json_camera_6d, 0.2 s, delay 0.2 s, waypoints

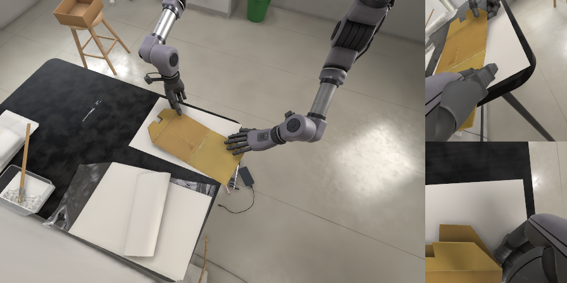R -140 -120 833, 31 90 31, -29 -22 93, 22, tips 15 28 124, 22 66 125, 5 64 125, -11 40 65, -27 38 59. L 161 19 816, -2 44 90, 99 12 -4, 31, tips 55 -104 74, 30 -143 97, 5 -156 99, -20 -145 98, -44 -122 85. Base. Camera 726, 1 -44 -90
{"right": {"position": [-0.140, -0.120, 0.833], "rotation": [-0.904, 0.380, -0.195, -0.293, -0.220, 0.930], "gripper": 0.022, "thumb": [0.015, 0.028, 0.124], "index": [0.022, 0.066, 0.125], "middle": [0.005, 0.064, 0.125], "ring": [-0.011, 0.040, 0.065], "little": [-0.027, 0.038, 0.059]}, "left": {"position": [0.161, 0.019, 0.816], "rotation": [0.128, -0.887, 0.444, 0.992, 0.124, -0.038], "gripper": 0.031, "thumb": [0.055, -0.104, 0.074], "index": [0.030, -0.143, 0.097], "middle": [0.005, -0.156, 0.099], "ring": [-0.020, -0.145, 0.098], "little": [-0.044, -0.122, 0.085]}, "base": [0.000, 0.000, 0.000]}

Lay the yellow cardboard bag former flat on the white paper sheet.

{"right": {"position": [-0.136, -0.140, 0.842], "rotation": [-0.904, 0.381, -0.194, -0.292, -0.218, 0.931], "gripper": 0.023, "thumb": [0.015, 0.028, 0.124], "index": [0.022, 0.066, 0.125], "middle": [0.005, 0.068, 0.126], "ring": [-0.012, 0.040, 0.066], "little": [-0.027, 0.038, 0.059]}, "left": {"position": [0.163, 0.018, 0.818], "rotation": [0.126, -0.890, 0.439, 0.992, 0.117, -0.048], "gripper": 0.028, "thumb": [0.055, -0.104, 0.074], "index": [0.030, -0.143, 0.097], "middle": [0.005, -0.152, 0.104], "ring": [-0.020, -0.145, 0.098], "little": [-0.044, -0.122, 0.085]}, "base": [0.000, 0.000, 0.000]}
